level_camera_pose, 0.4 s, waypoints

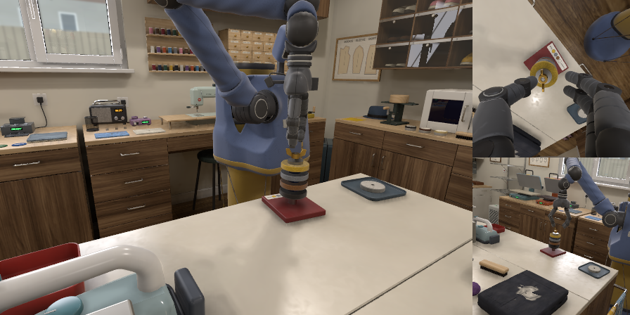R 158 157 718, 0 100 1, 29 -1 96, 50, tips 0 -37 177, 15 35 178, -15 36 178. Base. Camera 1242, 0 29 96, 100 -1 0
R539539430500600501529499596050t500500500i500500500m500500500 B500500500

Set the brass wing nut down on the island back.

R540539424500600501529499596051 B500501500
